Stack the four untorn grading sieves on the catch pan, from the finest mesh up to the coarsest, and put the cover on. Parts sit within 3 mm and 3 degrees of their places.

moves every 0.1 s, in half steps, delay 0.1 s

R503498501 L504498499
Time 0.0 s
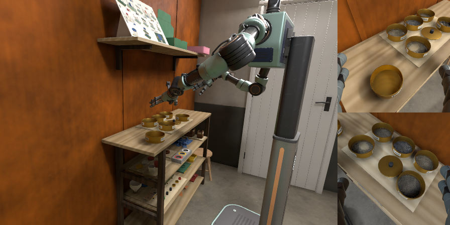C514 R559547638425566494476482596126t500425646i512574647m488574647e662534595 L493555523471553580595503532126t500575645i512426647m488426647e557489422

B499502504
B498508515
B496515529
L500498493 B493523544
B491529556
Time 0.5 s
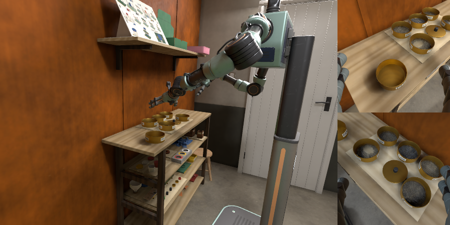C514 R548548627426566487469483593126t500425646i512574647m488574647e654534591 L492555507465553577592504540126t500575645i512426647m488426647e562489409

B489533564
B488536571
B487538574
B487538575
B488535570
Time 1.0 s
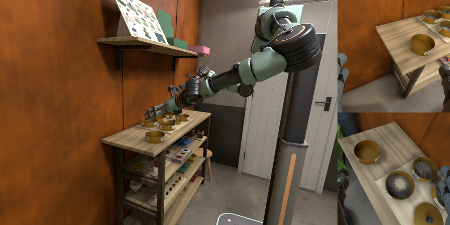C514 R517547578432566469446483582126t500425646i512574647m488574647e629534572 L494555448446553566579503562126t500575645i512426647m488426647e587489373

L504496501 B489532564
B491527554
B493521542
B496514529
R503500508 B498507514
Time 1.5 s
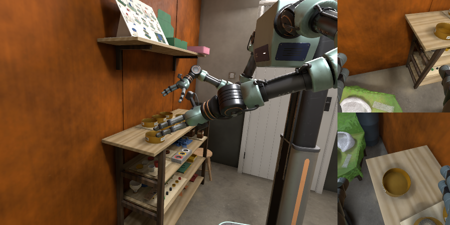C514 R504547540438566458432482571126t500425646i512574647m488574647e615534555 L505555407435553555566503575126t500575645i512426647m488426647e610489351

hold
hold
hold
hold
hold
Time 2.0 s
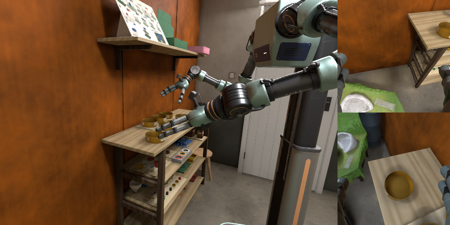C514 R504548540438566457432483571126t500425646i512574647m488574647e615534554 L505555408435553555566503575126t500575645i512426647m488426647e611489351

hold
hold
hold
hold
E495498
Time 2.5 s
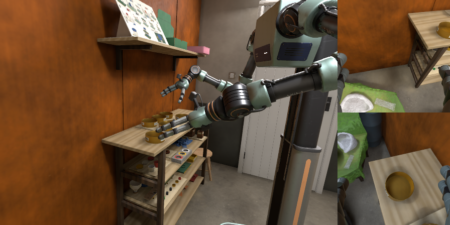C514 R504547540438566457432483571126t500425646i512574647m488574647e615534554 L505555407435553555566503575126t500575645i512426647m488426647e611489351

E474491
E443480
E409468
E386460
E381458
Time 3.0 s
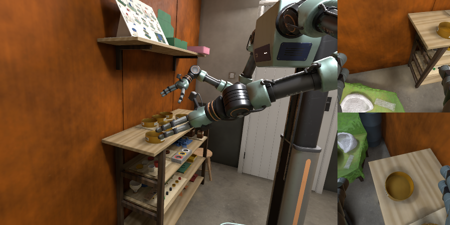C514 R504547539438566457432482571126t500425646i512574647m488574647e615534554 L505555407435553555566503575126t500575645i512426647m488426647e611489351

E393462
E423473
hold
hold
hold
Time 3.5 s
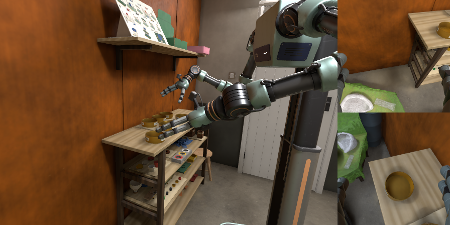C514 R504547540438566457432483571126t500425646i512574647m488574647e615534554 L505555407435553555566503575126t500575645i512426647m488426647e611489351

hold
hold
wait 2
R504502501 L503500500
R504512501e500514500 L503510500e500514500
R501526501e497530500 L504526501e499528499
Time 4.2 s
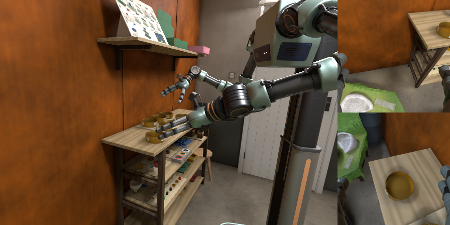C514 R504549540438566457432482571126t500425646i512574647m488574647e615535554 L505556407435553555566503575126t500575645i512426647m488426647e611490351

R501540501e497542500 L503540503e500544500
R501548501e500544500 L501548501e504558507
R501554501e503544497 L501552501e507564510
R503544500e501542499 L503544500e503552506
R504540501e500542500 L504540501e500542500
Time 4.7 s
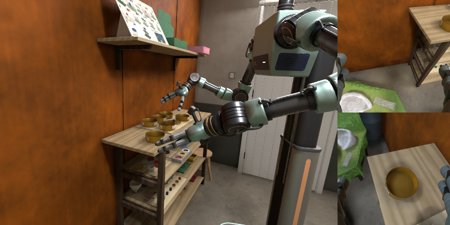C514 R504561539438566457432483571126t500425646i512574647m488574647e615546554 L505569407435553555566503575126t500575645i512426647m488426647e612504352

R504540501e499544501 L504540501e500544500
R503540503e499542501 L501538501e499542499
R501540501e497542500 L501538501e499542499
R501540501e497542500 L503538500e500542500
R503542500e500542500 L504540501e501544501
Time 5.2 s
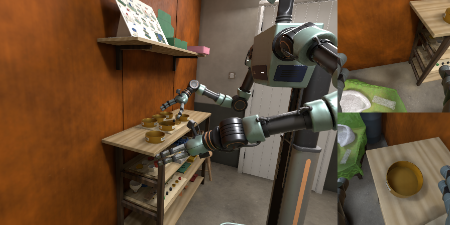C514 R504573540439566457432483571126t500425646i512574647m488574647e615557554 L505580407435553555566503575126t500575645i512426647m488426647e612516352

R504536501e499542501 L503536500e499538499
R504526501e496542501 L503526500e490522490
R501512501e494526503 L503512500e492506491
hold
hold
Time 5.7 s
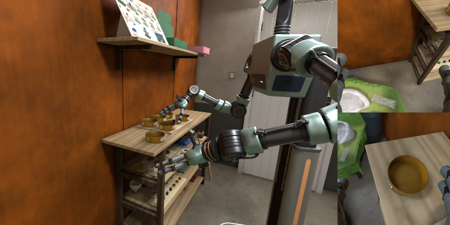C514 R504579539438566457432482571126t500425646i512574647m488574647e615565554 L505587407435553555566503575126t500575645i512426647m488426647e610520350

L504498501
hold
hold
Rt500497498i500504498m500504498
Rt500488493i500512494m500512494
Rt500479486i500522487m500522487
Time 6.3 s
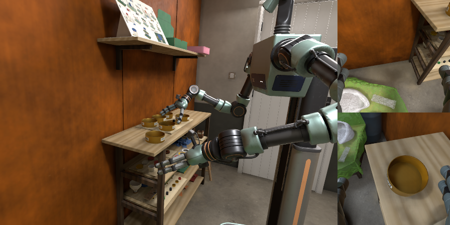C514 R504579539438566457432483571126t500424645i512575646m488575646e615565554 L505587407435553555566503575126t500575645i512426647m488426647e611520351

Rt500476482i500524484m500524484
Ri500518487m500518487
hold
Rt500497497
hold
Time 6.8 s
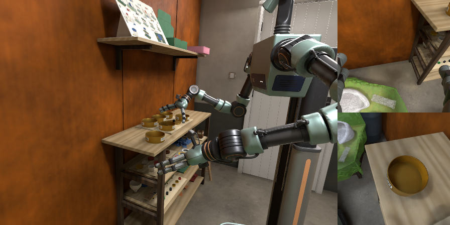C514 R504579539438566457432483571126t500398626i512601629m488601629e615565554 L505587407435553555566503575126t500575645i512426647m488426647e611520351

R503498503t500502502i500497502m500497502
R499496516501506499500t500511509i500488508m500488508
R493492532501514499500t500512510i500487508m500487508
R486488556501526496500t500513510i500488508m500488508
R480484579503536494500t500512509i500490506m500490506
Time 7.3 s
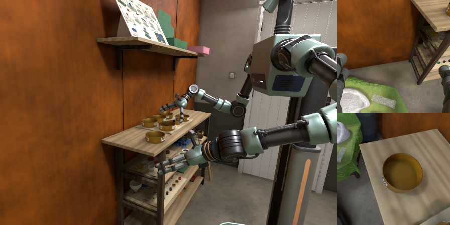C514 R502577546436567464439483577126t500409635i512590637m488590637e614564557 L505587407435553555566503575126t500575645i512426647m488426647e611520351

R475480597504546493500t500505504i500494504m500494504
R474478605503552494500t500505504i500494504m500494504
R473476609501554499500t500502501i500499500m500499500
R471476610500556500500t500508504i500496502m500496502
R475476609499556501500t500502501i500499500m500499500
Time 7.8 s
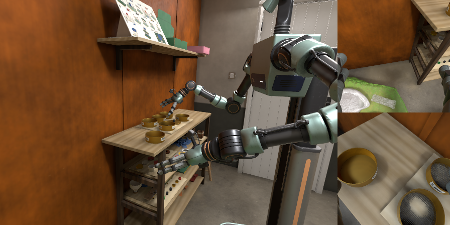C514 R494572574429571496479484596126t500418642i512582641m488582641e609560567 L505587407435553555566503575126t500575645i512426647m488426647e611520351

R475474609500556503500t500506502i500496502m500496502
R477476610500558506500t500509503i500493503m500493503
R480476610499560507500t500511504i500491504m500491504
R481476612499560510500i500494503m500494503
R482476610499560513500t500494499i500501501m500501501
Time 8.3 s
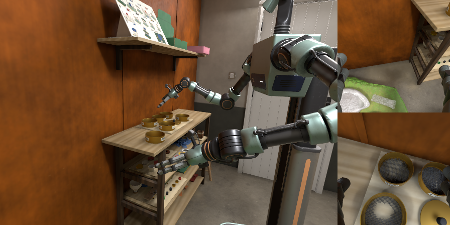C514 R488566604434567532532486594126t500430646i512574645m488574645e600555572 L505587407435553555566503575126t500575645i512426647m488426647e611520351

R484476612497562514500t500489496i500507498m500507498
R485474610497564514500
R488474602497562517500
R491478588499554516500
R494482565499542513500t500499499
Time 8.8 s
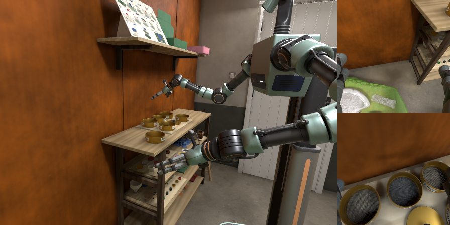C514 R484560633451561563577496564126t500419642i512580643m488580643e587545575 L505587407435553555566503575126t500575645i512426647m488426647e611520351

R496484544500530511500
R500492520500516506500
R501496507
hold
hold
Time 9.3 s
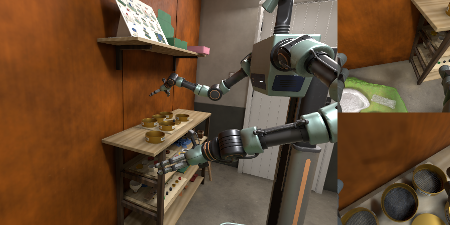C514 R483558639458559569585500552126t500419642i512580643m488580643e582541575 L505587407435553555566503575126t500575645i512426647m488426647e611520351

hold
hold
R506500500
hold
R504498501
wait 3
R503504500 L503502500
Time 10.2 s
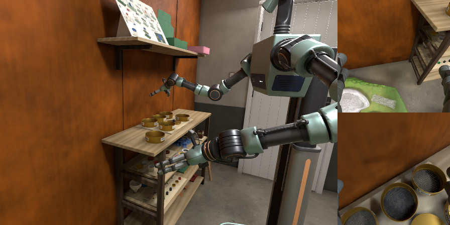C514 R484558639458559569585500552126t500419642i512580643m488580643e582541575 L505587407435553555566503575126t500575645i512426647m488426647e611520351

R503516500e497516497 L503514500e500520500
R503532500e496534499 L503530500e499532499
R503544500e496544499 L501542499e500548500
R500550500e499542499 L501550499e507564510
R501548501e499540499 L503548500e506560509
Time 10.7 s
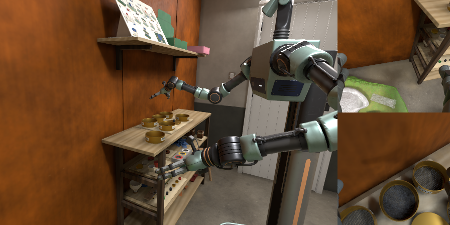C514 R484566639458559569585500552126t500419642i512580643m488580643e582550575 L505594407435553555566503575126t500575645i512426647m488426647e611531352

R503540500e499542499 L504542501e501548501
R504538501e499542499 L503538500e499542499
R503544500e499544499 L503544500e500548503
R501544501e499544499 L503544500e500548503
R501540501e496542499 L503540500e499542499
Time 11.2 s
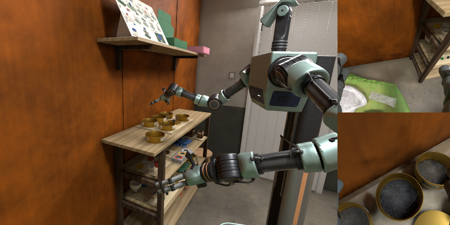C514 R484578639458559569585500552126t500419642i512580643m488580643e582562575 L505607407435553555566503575126t500575645i512426647m488426647e612543352

R503542500e499542499 L503540500e500544500
R503540500e499542499 L503540500e500544500
R503534500e497542500 L503534500e494532494
R503520500e494532500 L501520499e490514490
Le494504494
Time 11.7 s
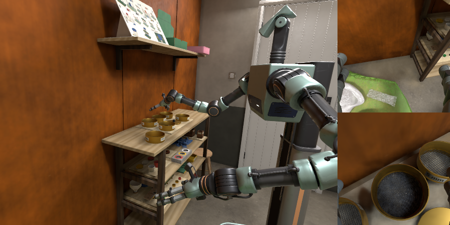C514 R484589639458559569585500552126t500419642i512580643m488580643e582573575 L505618407435553555566503575126t500575645i512426647m488426647e611552351

hold
hold
hold
hold
R501514510 L503498500
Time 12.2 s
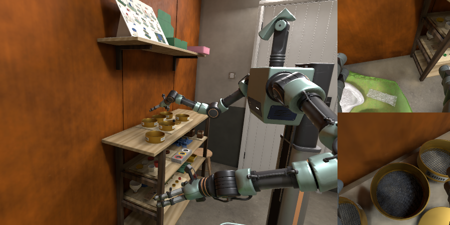C514 R484589639458559569585500552126t500419642i512580643m488580643e582573575 L505618407435553555566503575126t500575645i512426647m488426647e610552351

R501530518
R504550524
R504562524501502501500
R503558517
R500544506
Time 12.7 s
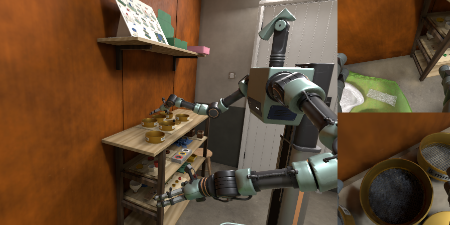C514 R484600644458559570586500551126t500419642i512580643m488580643e583573575 L505618407435553555566503575126t500575645i512426647m488426647e610551351

R501532501
R503526500
R503514500
hold
hold
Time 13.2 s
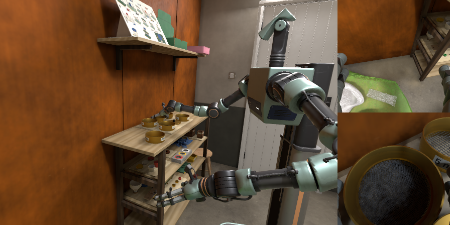C514 R484607644458558570586500551126t500419642i512580643m488581643e583573575 L505618407435553555566503575126t500575645i512426647m488426647e610551351

hold
hold
hold
R501496501
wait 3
Rt500505503i500493503m500493503
hold
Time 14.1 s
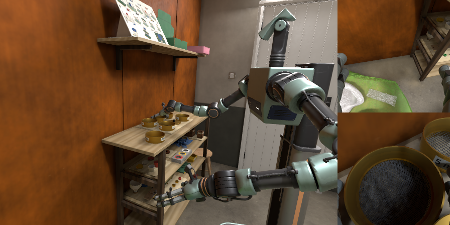C514 R484607644458558570586500551126t500419642i512580644m488580644e582573575 L505618407435553555566503575126t500575645i512426647m488426647e610552351

hold
Rt500503502i500496502m500496502
Ri500493501m500493501
Rt500503501
Rt500502500
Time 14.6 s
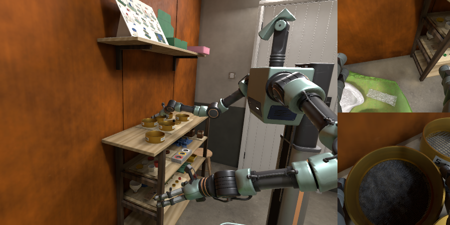C514 R484607644458558570586500551126t500425645i512569647m488569647e582573575 L505618407435553555566503575126t500575645i512426647m488426647e610552351

Ri500501500m500501500
Rt500506502i500497501m500496501
Rt500511505i500492503m500492503
Rt500514505i500489503m500489503
Ri500489503
R503490500i500488502m500487502
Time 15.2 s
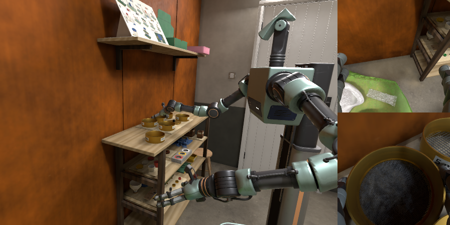C514 R484607644458558570586500551123t500429647i512569647m488569647e582573575 L505618407435553555566503575126t500575645i512426647m488426647e610552351

R501476501i500487503
R500454497500496500500m500487503
R501430490500490500500i500488503
R504426462500482500500
R503434421500470500500
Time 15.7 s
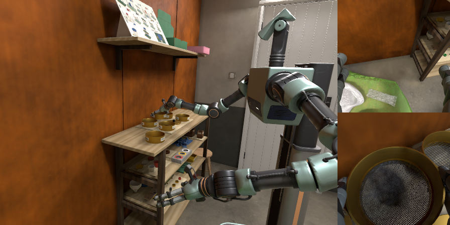C514 R483595640453559566582500557122t500429647i512567647m488568647e585574576 L505618407435553555566503575126t500575645i512426647m488426647e610551351

R503462390500458500500
R502478374500450500500
R502490374500446500500
R501496378500444500500
R502498380500444500500
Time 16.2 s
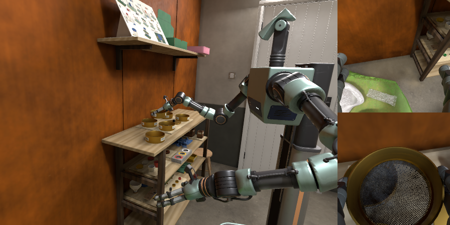C514 R483589608430559540549499587122t500429647i512567647m488568647e597585571 L505618407435553555566503575126t500575645i512426647m488426647e610552351

R501498384499444501500
R499498383499442501500
R499498383499442499500
R499498383499444499500
R498496378499442501500
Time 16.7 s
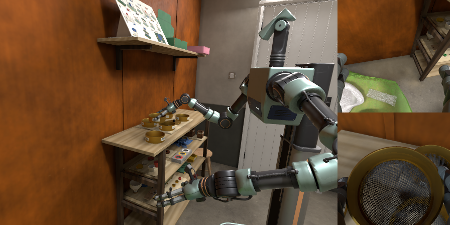C514 R482589577419559501501499600122t500429647i512567647m488568647e601589566 L505618407435553555566503575126t500575645i512426647m488426647e610552351

R499498374499444501500
R498496373499448499500
R498504381499456499500
R498518395499466501500
R500530424499476501500
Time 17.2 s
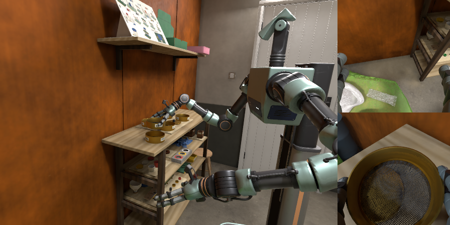C514 R482591544426559467459500591122t500429647i512567647m488568647e596590552 L505618407435553555566503575126t500575645i512426647m488426647e610552351

R502534462
R503528489
R504514501
R503500503
hold
